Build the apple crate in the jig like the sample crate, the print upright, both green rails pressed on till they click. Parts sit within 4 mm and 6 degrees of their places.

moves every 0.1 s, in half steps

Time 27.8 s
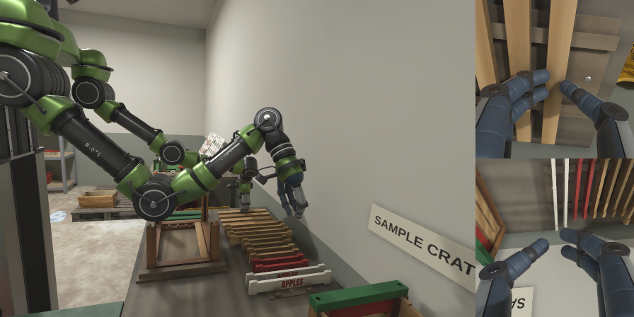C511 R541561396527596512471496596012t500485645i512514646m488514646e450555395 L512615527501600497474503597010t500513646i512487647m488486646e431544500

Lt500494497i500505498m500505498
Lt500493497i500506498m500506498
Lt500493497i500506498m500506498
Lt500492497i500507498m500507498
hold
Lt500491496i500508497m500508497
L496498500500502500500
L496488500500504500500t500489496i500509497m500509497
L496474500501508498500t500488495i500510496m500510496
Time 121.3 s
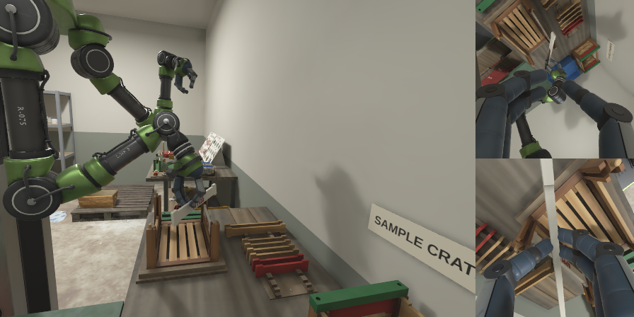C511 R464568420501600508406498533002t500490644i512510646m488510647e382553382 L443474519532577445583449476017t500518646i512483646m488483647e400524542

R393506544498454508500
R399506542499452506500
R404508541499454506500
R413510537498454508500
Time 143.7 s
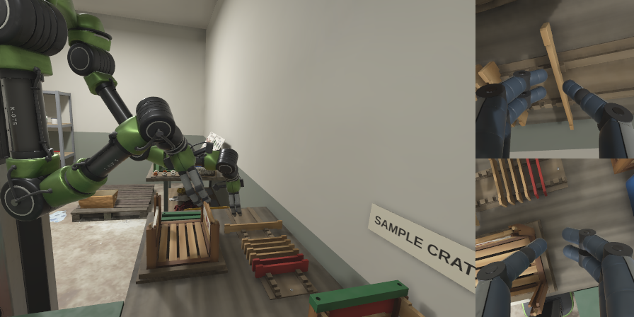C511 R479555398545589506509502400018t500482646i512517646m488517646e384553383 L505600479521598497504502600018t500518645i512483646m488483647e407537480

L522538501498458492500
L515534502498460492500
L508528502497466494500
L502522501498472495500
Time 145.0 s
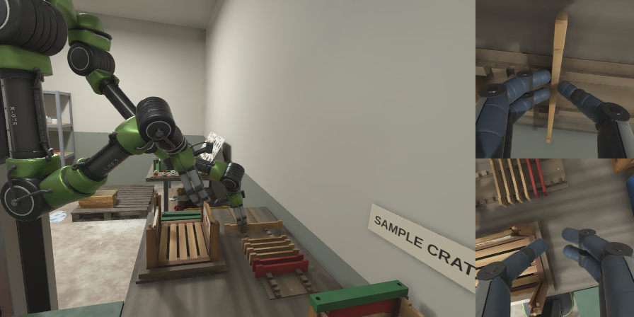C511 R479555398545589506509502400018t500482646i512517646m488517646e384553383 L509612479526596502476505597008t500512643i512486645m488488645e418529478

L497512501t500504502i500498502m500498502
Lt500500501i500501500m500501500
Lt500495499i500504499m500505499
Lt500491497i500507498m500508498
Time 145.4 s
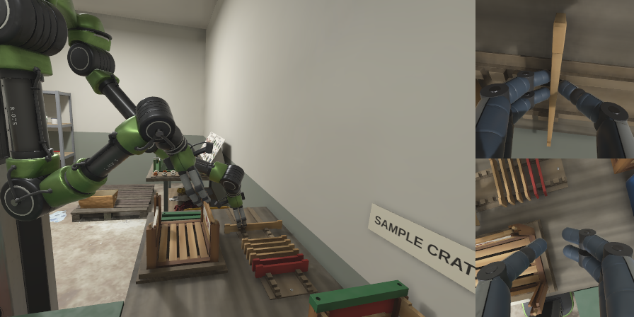C511 R479555398545589506509502400018t500482646i512517646m488517646e384553383 L508613479526596501476505597007t500512644i512487645m488488645e418528478

Lt500494498i500504499m500505499
Lt500494498i500505499m500506499
Lt500486493i500511495m500513495
Lt500476486i500519491m500521490
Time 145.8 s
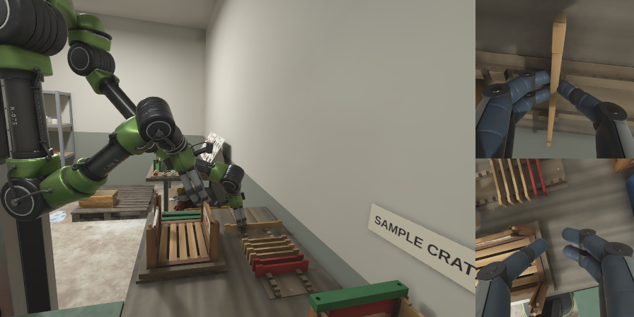C511 R479555398545589506509502400018t500482646i512517646m488517646e384553383 L509613479526596501476505597004t500510644i512489645m488489646e418528478

Lt500475485i500520490m500521489
L497496501t500475485i500520490m500522489
L497484501
L497468501
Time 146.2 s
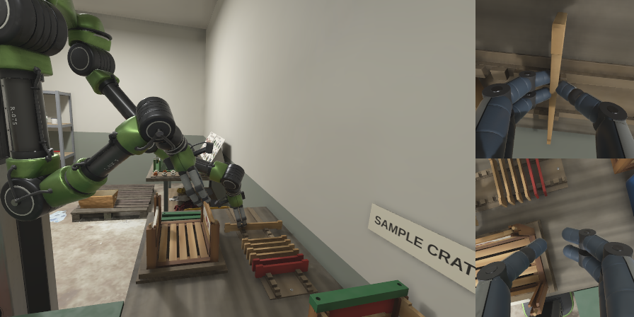C511 R479555398545589506509502400018t500482646i512517646m488517646e384553383 L509612479526596501476505597003t500509643i512489645m488490646e418528478

L496454503500508500500t500476486
L495442502500516500500
L487428499502528501500
L476414494502536501500
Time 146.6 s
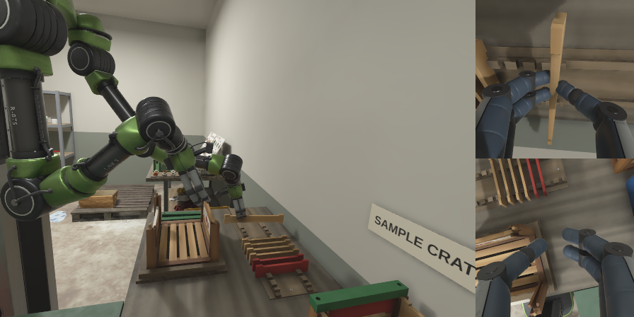C511 R479555398545589506509502400018t500482646i512517646m488517646e384553383 L508602479526597499487505599002t500509643i512489645m488490646e413533479

L462402490502542501500
L452398487502544501500
L442400484502546501500
L437406481500546500500
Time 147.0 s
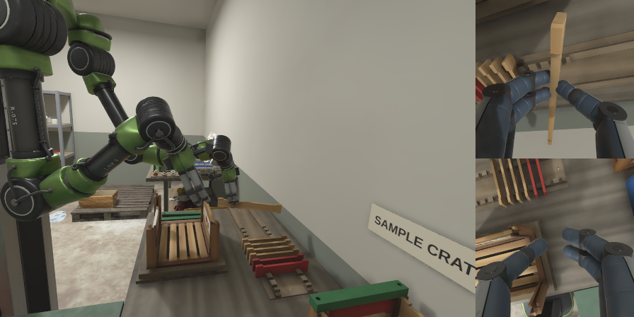C511 R479555398545589506509502400018t500482646i512517646m488517646e384553383 L500585476524597493513504599002t500509643i512489645m488490646e401541481

L430418482500546500500
L423430483500546500500
L412450481498546499500
L401468480498546499500
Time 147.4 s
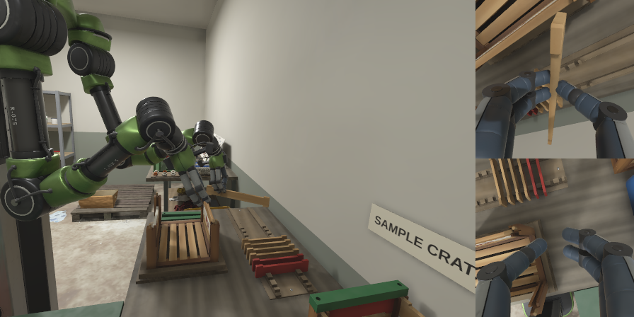C511 R479555398545589506509502400018t500482646i512517646m488517646e384553383 L486573473522597486540504592002t500509643i512489645m488490646e389546482

L393484480496546498500m500523488
L388494479496546498500
L384500479494546499500
L384504479496546500500
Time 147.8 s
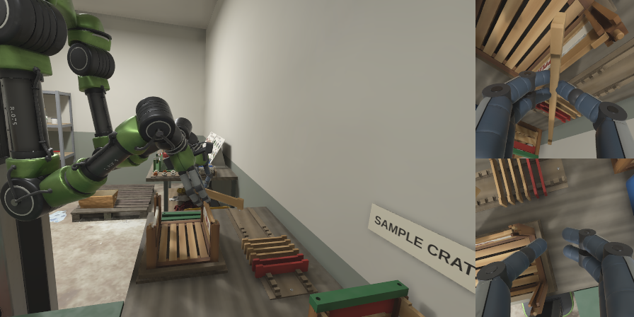C511 R479555398545589506509502400018t500482646i512517646m488517646e384553383 L467572468518596479564505577002t500509643i512489645m488490646e371552486

L382506478496546500500
L383506476496546500500
L382506474495546502500
L385506473496546503500
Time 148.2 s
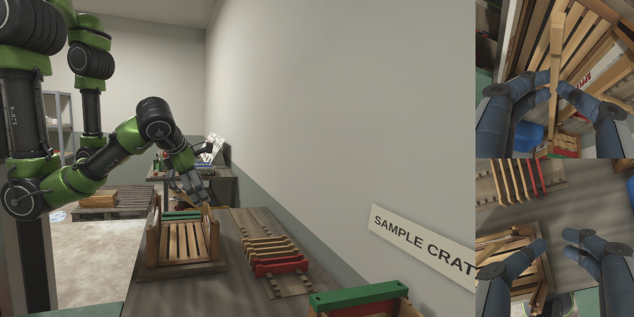C511 R479555398545589506509502400018t500482646i512517646m488517646e384553383 L447573464511596473582507556002t500509643i512489645m488490646e352553491

L393508475495544504500
L405508477496540503500
L423506483496536503500
L443506487498532504500
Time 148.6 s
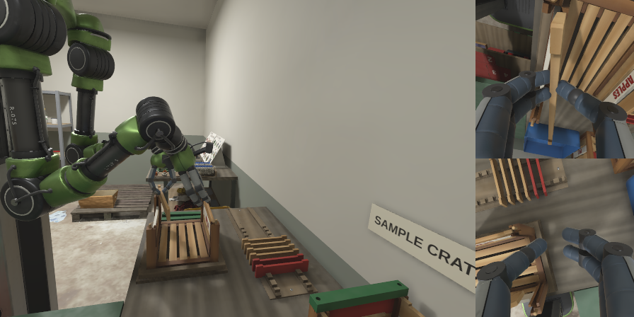C511 R479555398545589506509502400018t500482646i512517646m488517646e384553383 L431575460503595469593509535002t500509643i512489645m488490646e338551496

L465504492499526502500
L484504496499522502500
L494502499
hold
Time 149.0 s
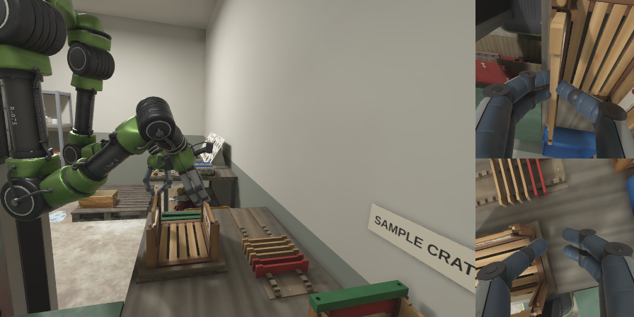C511 R479555398545589506509502400018t500482646i512517646m488517646e384553383 L428576459498595469597510524002t500509643i512489645m488490646e335551497

hold
hold
Lt500477487m500523487
hold
L498500499
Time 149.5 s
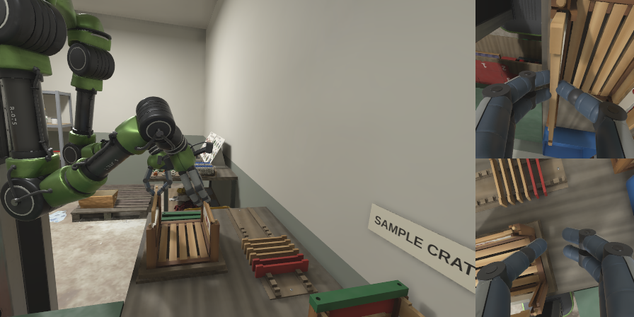C511 R479555398545589506509502400018t500482646i512517646m488517646e384553383 L428576459498595469597510524002t500509643i512489645m488490645e335551497

hold
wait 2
L497498501500504500500
L497498501501506498500
L498504499499506497500
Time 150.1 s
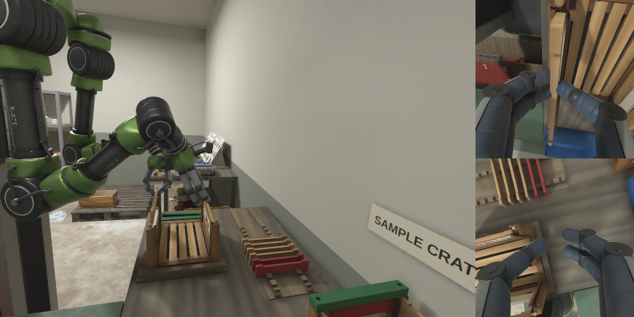C511 R479555398545589506509502400018t500482646i512517646m488517646e384553383 L428576459497595469597510522002t500509643i512489645m488490645e335551497

L498510499
L497518501496502500500
L496518503494500499500
L495516504
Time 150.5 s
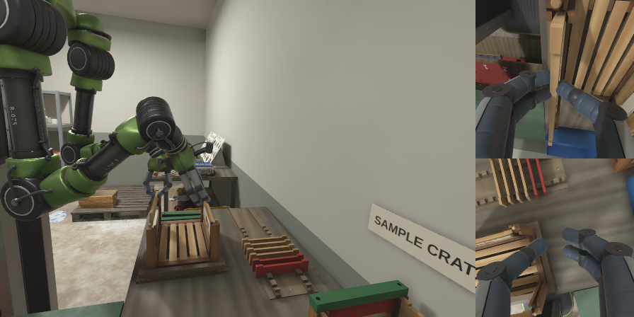C511 R479555398545589506509502400018t500482646i512517646m488517646e384553383 L428579459498594467597510520002t500509643i512489645m488490645e333550497

L495510504
L498506504502500501500
L497504501506500501500
L498504499508500502500
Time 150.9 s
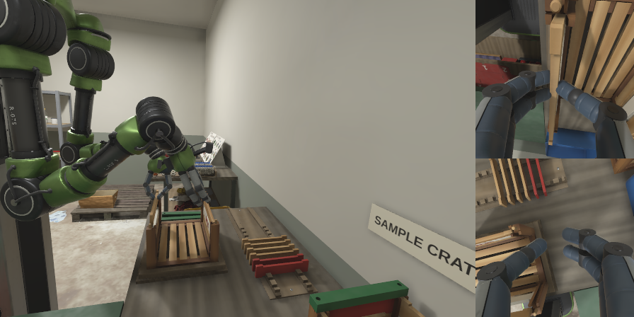C511 R479555398545589506509502400018t500482646i512517646m488517646e384553383 L428580459497595468597510521002t500509643i512489645m488490645e332550497

L498504499508500502500
hold
hold
hold
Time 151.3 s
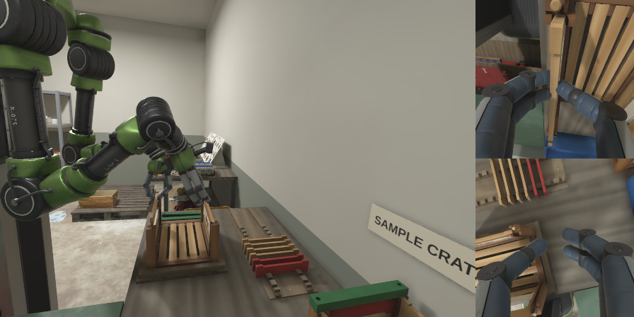C511 R479555398545589506509502400018t500482646i512517646m488517646e384553383 L428580459497596471597510521002t500509643i512489645m488490645e334550497

L497508501
L497518501
L497530501
L497534501
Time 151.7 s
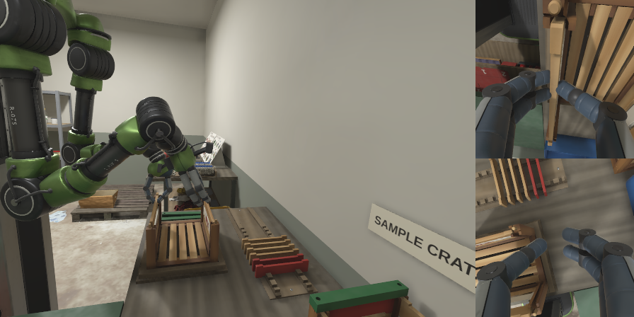C511 R479555398545589506509502400018t500482646i512517646m488517646e384553383 L428584459496596471597510521002t500509643i512489645m488490645e333550498

L497530501
L498522499
hold
hold
